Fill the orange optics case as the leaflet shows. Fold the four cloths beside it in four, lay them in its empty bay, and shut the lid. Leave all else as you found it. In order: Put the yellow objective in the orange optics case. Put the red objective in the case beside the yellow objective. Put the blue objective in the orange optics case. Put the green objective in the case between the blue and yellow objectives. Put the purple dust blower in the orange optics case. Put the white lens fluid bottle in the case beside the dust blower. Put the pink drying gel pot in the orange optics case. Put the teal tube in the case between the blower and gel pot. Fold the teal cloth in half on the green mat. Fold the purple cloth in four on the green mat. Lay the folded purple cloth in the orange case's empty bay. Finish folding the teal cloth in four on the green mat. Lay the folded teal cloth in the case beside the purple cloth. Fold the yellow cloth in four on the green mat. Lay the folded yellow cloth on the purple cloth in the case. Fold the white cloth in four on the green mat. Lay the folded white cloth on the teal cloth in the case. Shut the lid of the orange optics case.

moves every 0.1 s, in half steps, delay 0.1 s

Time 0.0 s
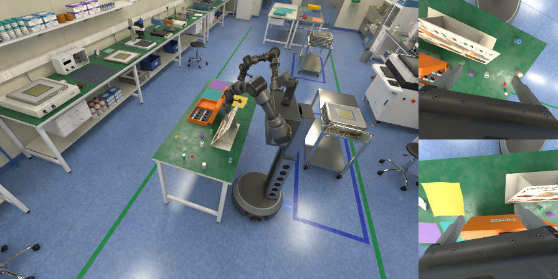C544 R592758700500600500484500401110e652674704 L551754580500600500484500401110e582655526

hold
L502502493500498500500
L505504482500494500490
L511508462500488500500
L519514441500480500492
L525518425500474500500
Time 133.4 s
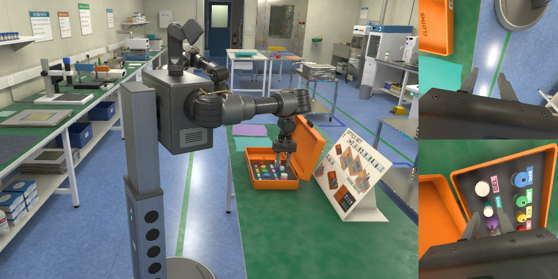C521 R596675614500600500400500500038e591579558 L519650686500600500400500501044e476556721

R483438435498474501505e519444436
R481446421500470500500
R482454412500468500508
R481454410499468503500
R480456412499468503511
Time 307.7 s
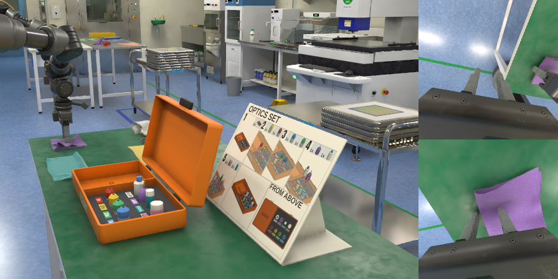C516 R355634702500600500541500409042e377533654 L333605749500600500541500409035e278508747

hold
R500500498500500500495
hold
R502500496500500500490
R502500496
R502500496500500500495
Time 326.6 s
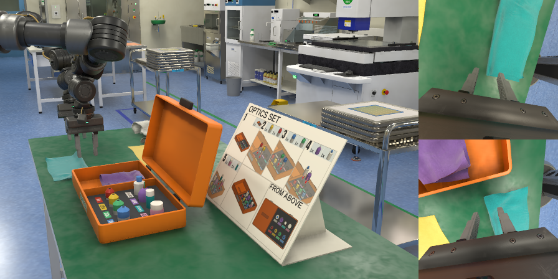C516 R401619608500600500409500459041e433522565 L380619656513595472409500459041e326522707

R500528486 L492524496
R500538482 L490534496
R500538486e496522494 L492536496
R502534492e498514500 L494532498
R500530496e498514502 L496528500
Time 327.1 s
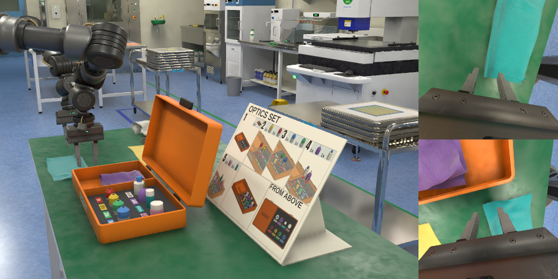C516 R401626605500600500409500459041e433527562 L378626655513595472409500459041e326527706

R500524498e496516502 L498524502
R498522498e496516504 L500522500
R500518500500500500500e498514502 L500520500
R500514500 L500514500
R498508500 L500510500
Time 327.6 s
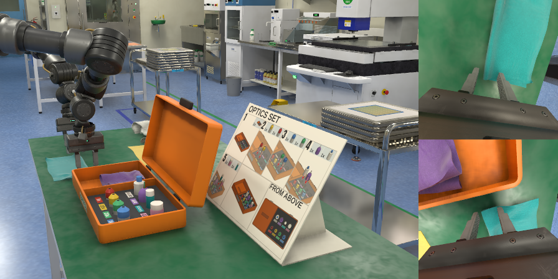C516 R402633604500600500409500459041e433531563 L378632655513595472409500459041e326532705

R498504500
hold
R500500500
hold
hold
R498500500500500500494 L498500500500500500493
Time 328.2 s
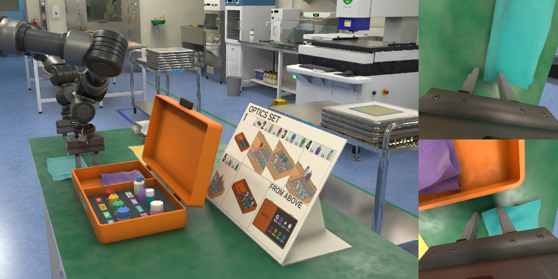C516 R401634604500600500409500459041e432532563 L378634655513595472409500459041e326533705

R496500500500500500489 L498500500500500500489
R496500498 L498500498
R496500498500500500488 L498500498500500500494
R496500498
R496500498500500500495 L498498500500500500495
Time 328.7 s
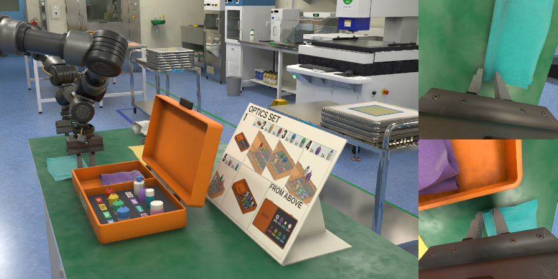C516 R401634604500600500409500459025e432532563 L377634655513595472409500459024e326533705

R496500498 L496498500
R496500498500500500495 L496500500500500500495
R496500498 L498500498
R496500498500500500495 L498500498500500500495
R496500498
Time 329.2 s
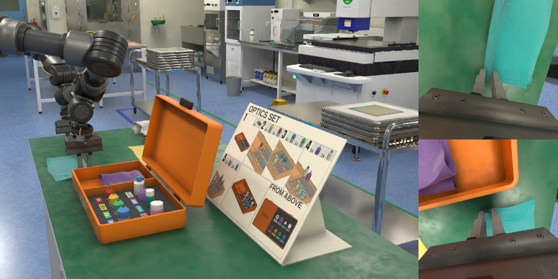C516 R400634603500600500409500459013e432532563 L377633654513595472409500459009e326533705

R494500498500500500495 L498500500500500500497
L496500500
R496500498 L496500500500500500504
hold
R498502498500500500497
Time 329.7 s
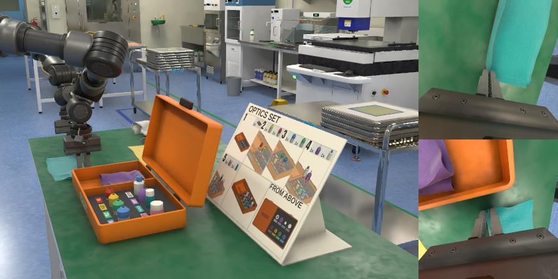C516 R399634603500600500409500459011e432532563 L376633654513595472409500459004e326533705

R498502500500500500495 L500500500500500500495
hold
hold
R498500498498500500495
R498500498498500500495
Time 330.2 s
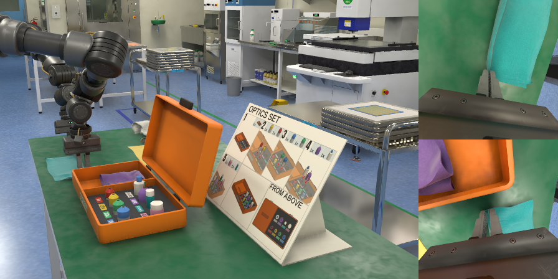C516 R399634603500600500409500459009e432533563 L376634654513595472409500459002e326533705

L498500500
hold
hold
R500502500500500500500
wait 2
R496492498 L496490500
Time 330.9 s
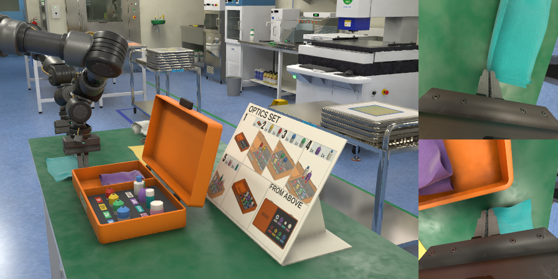C516 R399634603500600500409500459003e432533563 L376633654513595471409500459002e326533705

R490478498 L490476500
R482456502 L480454504
R474436506 L470436508
R468424516 L464424518
R464420528e506444560 L464420528
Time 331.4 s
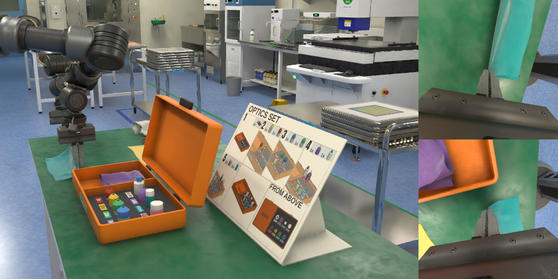C516 R394624603500600500409500459003e433528565 L371623655513595472409500459002e324526710

R464422536e502438576 L464422538
R462430544 L460430544
R456448556 L456448556
R452464568e476448616 L452464570
R450478576e465448620 L450478578
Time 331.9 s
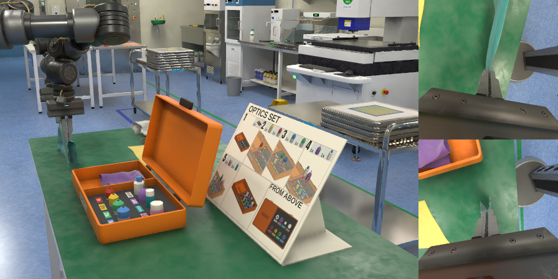C516 R384606615500600500409500459003e432514586 L361605667513595472409500459002e314510723

R452484582e460464610 L450484582
R450488580e460480596 L450488580
R450490580e458484588 L450488580
R452490580 L452490580
R452492582 L450494580
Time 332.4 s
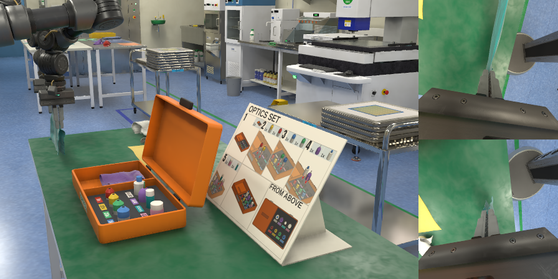C516 R372602634500600499409500459003e421505614 L349601686513595471409500459002e296505738

R450498582 L450498580e432486532
R452502582 L452500582
R452502582 L454502582
R454502582 L454502582
R456504576e452504550 L454504576
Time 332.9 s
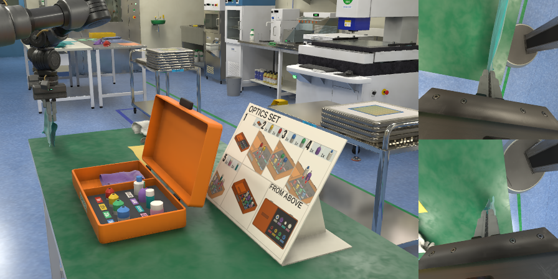C516 R357602658501600499409500459003e407505633 L335601710513595471409500459002e276502747

R460504568e452504544 L458504568
R470504550e462504532 L470502550
R482502532 L482500530
R496500514 L494498514
hold
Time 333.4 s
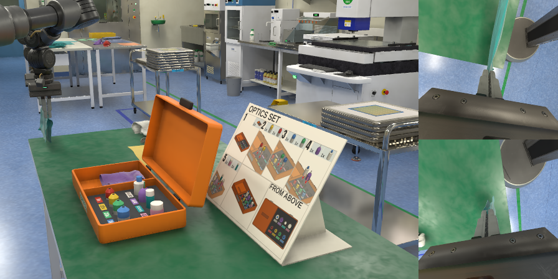C516 R349602672501600499409500459003e395506644 L326601723513595471409500459002e264502750

R502502500
hold
R500500500
hold
hold
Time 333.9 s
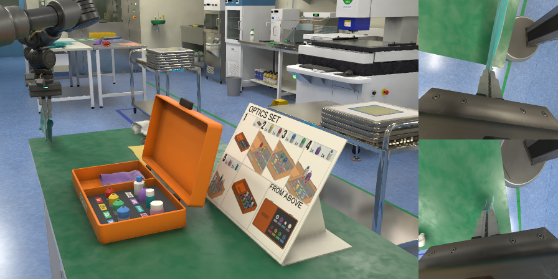C516 R349602672500600499409500459003e395506644 L326601723513595471409500459002e264502750

hold
hold
hold
hold
hold
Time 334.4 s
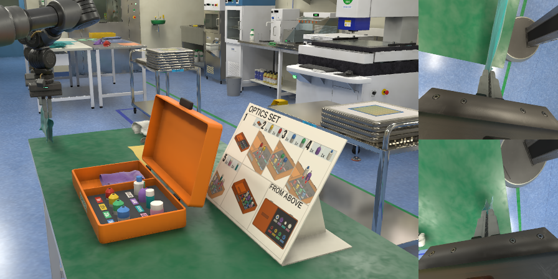C516 R349602672500600500409500459003e395506644 L326601723513595471409500459002e264502750

hold
hold
hold
hold
hold
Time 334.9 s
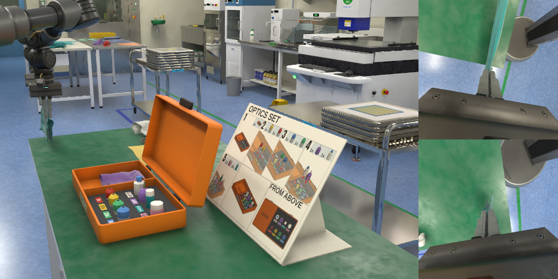C516 R349602672500600500409500459003e395506644 L326601723513595471409500459002e264502750

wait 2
R500504500 L500504500
R500512500 L500512500
R500522498 L500522500
R500530498 L500530502e502534504
R504536502 L504538502e506538504
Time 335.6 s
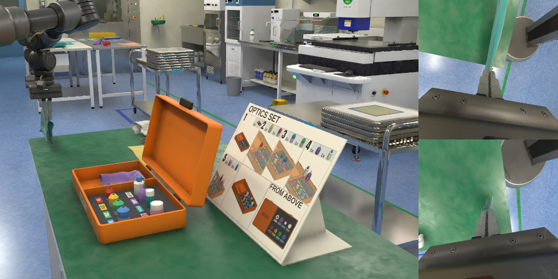C516 R349605672500600499409500459003e395508644 L326604723513595471409500459002e265504750

R510538504 L510538506e510534502
R520530508 L520530510
R530522512 L530522512
R536520512 L534520514
R534522512 L532520514
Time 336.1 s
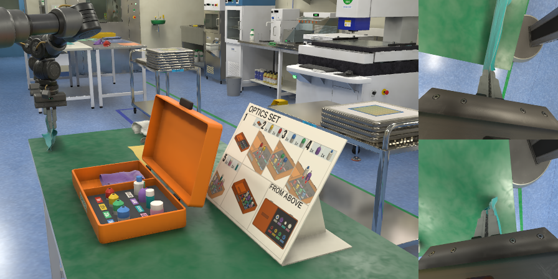C516 R353613674500600499409500459003e397514644 L330612725513595471409500459002e269512750

R532524514 L532524514
R530526514 L530526514
R530526512 L530526514
R530526512 L530526514
R530526512 L530526514
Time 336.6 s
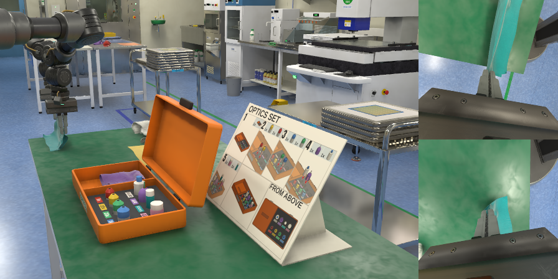C516 R361620677500600499409500459003e399519642 L339619729513595471409500459002e278517748

R530526512 L528526514
R530526512 L528526514
R530526512e500512500 L528526514
R528524512 L528526512
R526522510 L524522510
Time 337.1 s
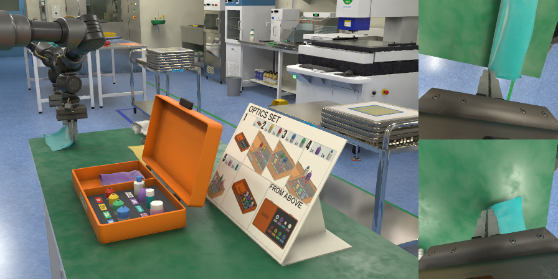C516 R369627681500600499409500459003e400523641 L346626732513595471409500459002e286523744

R518516506 L518516508
R510510504 L512508506
R506504502 L504504504
R502500500
hold
